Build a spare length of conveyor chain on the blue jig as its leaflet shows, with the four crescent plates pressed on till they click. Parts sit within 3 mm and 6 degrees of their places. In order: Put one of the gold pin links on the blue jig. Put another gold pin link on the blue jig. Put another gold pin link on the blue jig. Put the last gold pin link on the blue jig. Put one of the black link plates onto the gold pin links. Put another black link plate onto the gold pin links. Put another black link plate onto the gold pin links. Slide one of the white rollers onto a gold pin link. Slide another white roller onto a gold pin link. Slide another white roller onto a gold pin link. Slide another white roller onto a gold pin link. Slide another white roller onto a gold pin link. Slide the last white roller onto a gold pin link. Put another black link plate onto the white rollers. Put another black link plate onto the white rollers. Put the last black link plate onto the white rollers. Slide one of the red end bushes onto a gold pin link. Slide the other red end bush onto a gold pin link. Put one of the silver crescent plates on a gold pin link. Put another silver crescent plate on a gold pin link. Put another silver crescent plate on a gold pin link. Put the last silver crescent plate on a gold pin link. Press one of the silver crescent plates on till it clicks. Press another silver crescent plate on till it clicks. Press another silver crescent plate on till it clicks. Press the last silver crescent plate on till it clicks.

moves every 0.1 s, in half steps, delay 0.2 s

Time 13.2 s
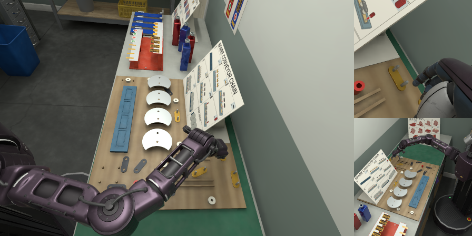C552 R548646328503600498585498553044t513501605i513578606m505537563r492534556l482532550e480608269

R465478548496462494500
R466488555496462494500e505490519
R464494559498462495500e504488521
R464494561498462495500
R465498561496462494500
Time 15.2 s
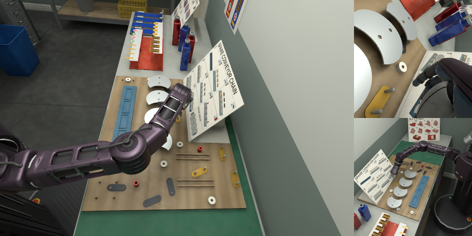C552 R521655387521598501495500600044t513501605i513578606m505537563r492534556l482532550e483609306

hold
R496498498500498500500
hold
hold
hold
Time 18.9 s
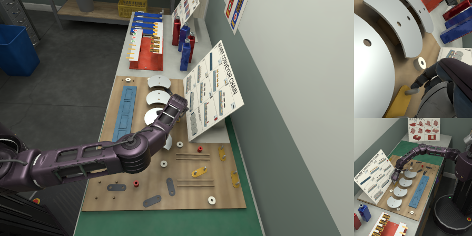C552 R520669388521598501495500600032t513508604i513568605m505537557r492533551l482533546e483615307

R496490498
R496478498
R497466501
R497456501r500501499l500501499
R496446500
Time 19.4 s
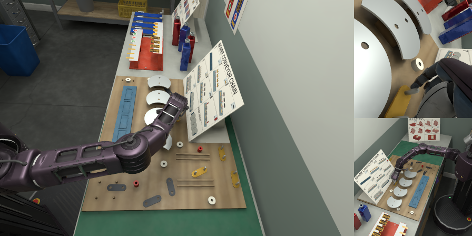C552 R520665388521598501495500600032t513508604i513568605m505537554r492533550l482534544e483613307

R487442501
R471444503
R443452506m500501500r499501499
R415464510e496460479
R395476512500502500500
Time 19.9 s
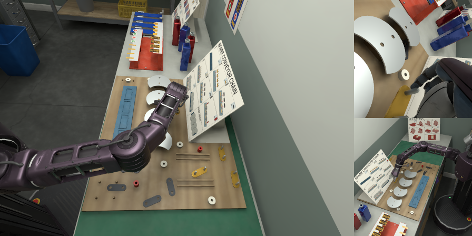C552 R512651389521598501495500600032t513508604i513568605m505537554r492535548l482535544e483607304

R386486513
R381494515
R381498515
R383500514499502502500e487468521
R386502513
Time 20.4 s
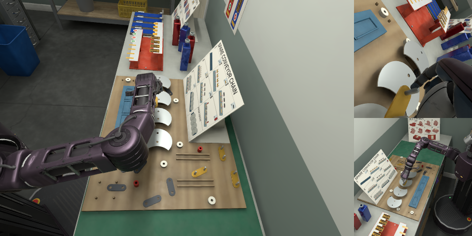C552 R483649393522598501496500600032t513508604i513568605m505538554r491535548l482535544e481598303

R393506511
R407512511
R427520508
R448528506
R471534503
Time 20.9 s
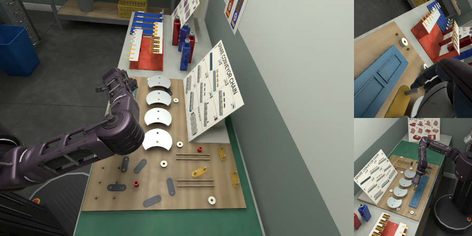C552 R461652396521598500496500600032t513508604i513568605m505538554r491535548l482535544e477593311

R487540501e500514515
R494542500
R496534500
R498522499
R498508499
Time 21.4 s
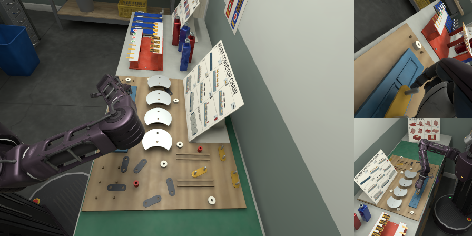C552 R457662396521598500496500600032t513508604i513568605m505538554r491535548l482535544e478597315

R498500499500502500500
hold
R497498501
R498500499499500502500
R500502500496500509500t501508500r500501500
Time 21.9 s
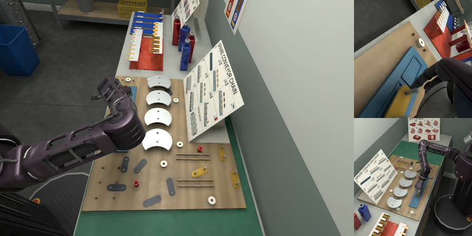C552 R458663396521598500497500600032t513508604i513568605m505538554r491535548l482535544e478598315

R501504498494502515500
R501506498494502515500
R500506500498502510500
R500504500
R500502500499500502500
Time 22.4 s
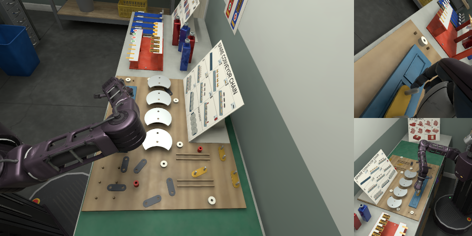C552 R458664396510599497498503600032t513508604i513568605m505538554r491536548l482535544e479599315

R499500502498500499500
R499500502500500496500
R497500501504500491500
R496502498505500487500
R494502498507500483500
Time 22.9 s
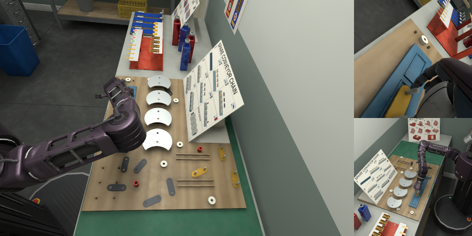C552 R458665396514599498498503600032t513508604i513568605m505538554r491536548l482535544e478600315

R492502499506500485500e495492507
R494500500504500491500e495492507
R496500500e499498502
hold
hold
